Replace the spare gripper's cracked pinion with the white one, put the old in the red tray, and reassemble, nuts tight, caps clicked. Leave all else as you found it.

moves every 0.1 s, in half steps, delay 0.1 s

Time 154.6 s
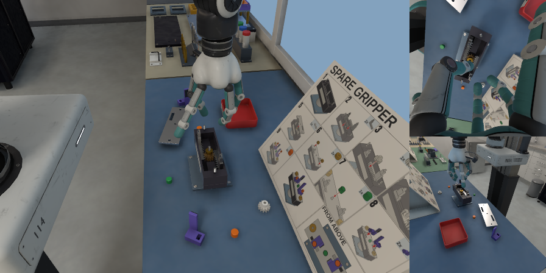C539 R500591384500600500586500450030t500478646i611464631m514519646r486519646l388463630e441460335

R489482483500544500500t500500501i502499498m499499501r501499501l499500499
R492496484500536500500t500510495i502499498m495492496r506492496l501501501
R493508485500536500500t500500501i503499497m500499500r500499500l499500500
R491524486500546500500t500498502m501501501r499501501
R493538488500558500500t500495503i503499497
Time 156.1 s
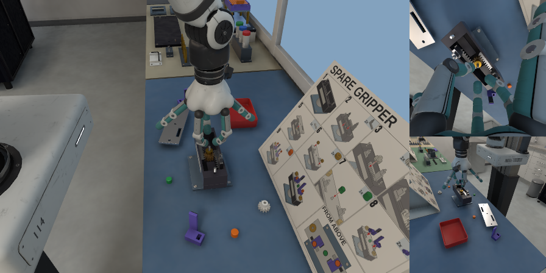C539 R497607379500600500514500401027t500478647i611464631m513518647r487517647l387464629e447464339

R499528498
R499528498
R499528498
R499524498
R499518498
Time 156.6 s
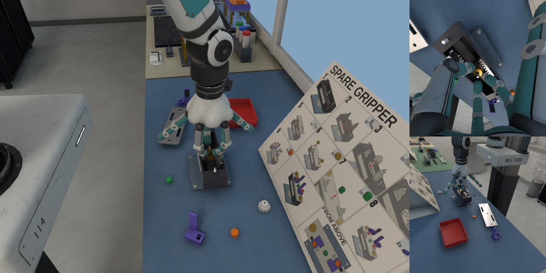C539 R497615379500600500514500401027t500478647i611464631m513518647r487517647l387464629e452468343

R499508498
hold
hold
Rt500502500i501500498m499499500r501498500
Rt500505500m497496500r503496500
Rt500505500r503496500
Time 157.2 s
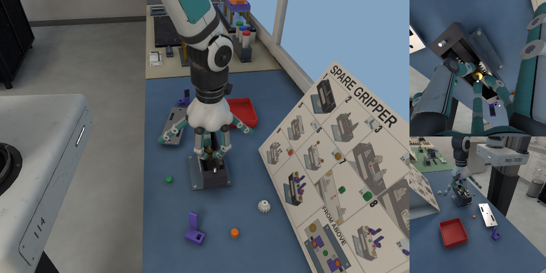C539 R497616379501600500514500401024t500481647i610465632m512517647r488516647l387464629e453468344

Rt500505500i503499497m497496500r504495500
Rt500505500m497496500r504495500
Rt500505500m497496500r504495500
Rt500501499m499499499r502498498
R497500497t500504497i502499498m498496497r503496496l501500501
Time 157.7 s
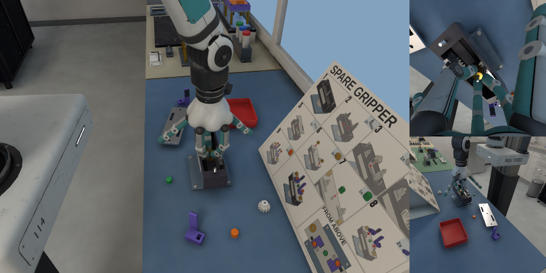C539 R497616379501600500514500401015t500485648i610465632m509513648r491512648l387464629e453468344

Rt500507495i498500501m496495496r504494495l505501505
Ri495501504r504495497l507502506
R499496498i494502504l507502506
R499488498t500506497i496502503l506502505
R499478498i498501501m497495497l506502505
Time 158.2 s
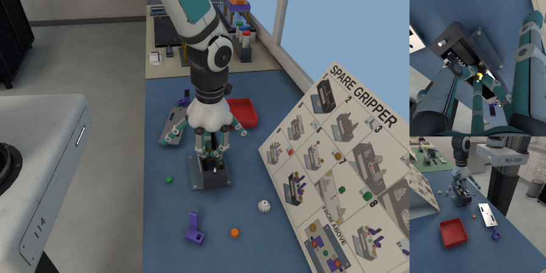C539 R497615379500600500514500401013t500486646i600468640m509513646r491511647l395466636e452468343

R497474497l506502505
R497472497
R499470498
R499468498
R496464498500492500500
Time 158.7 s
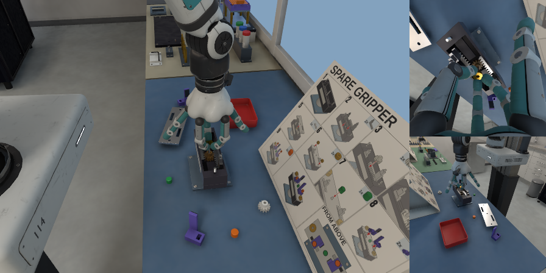C539 R497608379501600500514500401013t500486646i596469643m509512646r492511647l401468640e448465340

R491458495500482500500
R475460489498468501500i504499497
R459468485500452500500
R445488481500436500500
R437506477500422500500
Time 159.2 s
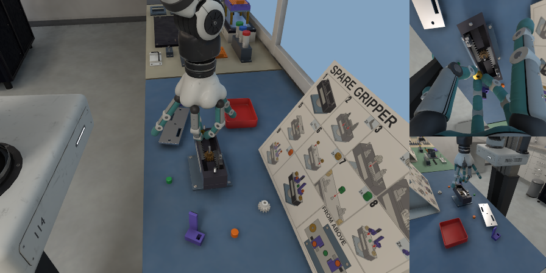C539 R489600377501600500548500412013t500486646i595469643m509512646r492511647l401468640e439459334

R435526476498412501500
R440540478500408500500
R448556481500406500500
R457564483500406500500
R468568487500416500500
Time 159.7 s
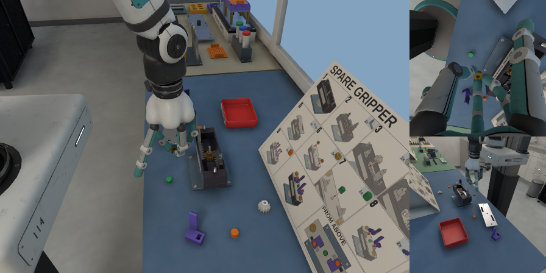C539 R474612372501600500598499478013t500486646i595469643m509512646r492511647l401468640e439460337

R480566491500432500500
R489554493500458500500
R496538495501480502500
R499518498501492502500
R499504498500498500500
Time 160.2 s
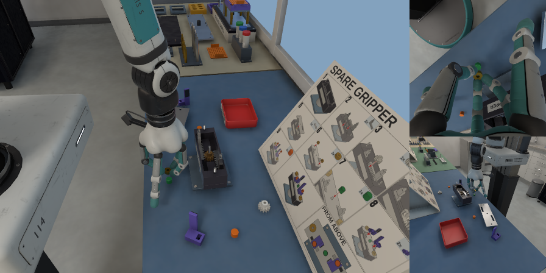C539 R472625371500600500599500514013t500486646i595469643m509512646r492511647l401468640e447467346

R499498498
hold
R499500498
R499510498
R497520497
